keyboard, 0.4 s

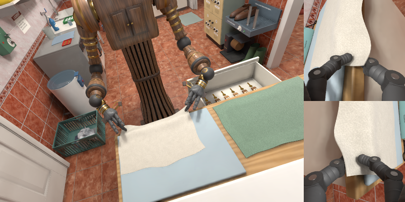R -325 733 524, 64 53 -56, 13 -80 -59, 9, tips 0 -14 145, 23 100 131, 0 13 146, -23 98 133. L 27 734 603, -63 39 -67, -13 80 59, 6, tips 0 13 145, 23 -100 132, 0 -11 147, -23 -100 132. Camera 934, -17 71 68, 97 23 0

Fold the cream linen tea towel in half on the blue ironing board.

R> r3 i1 x9 thumb 0 5 0 middle 0 -4 0 L> r3 i1 x6 thumb 0 -6 0 middle 0 7 0
